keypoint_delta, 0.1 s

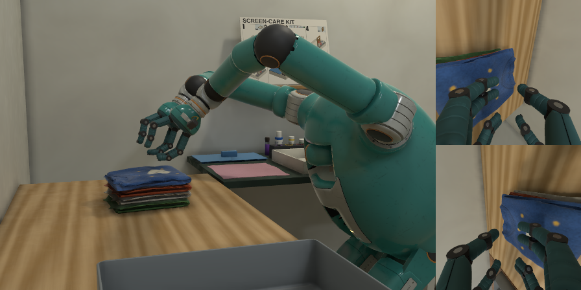R -201 196 1366, -59 69 -42, 62 72 32, 31, tips 0 -24 145, 12 24 147, -12 23 147. L -167 196 1284, -71 69 -14, -66 -72 -22, 30, tips 0 24 145, 12 -24 147, -12 -23 146. Base. Camera 357, 0 14 99, 100 0 0

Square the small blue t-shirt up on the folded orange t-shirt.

R501492502496499503504505505t500500500i500500500m500500500 L503492498506507500500499499t500499500i500501500m500501500 B500500500
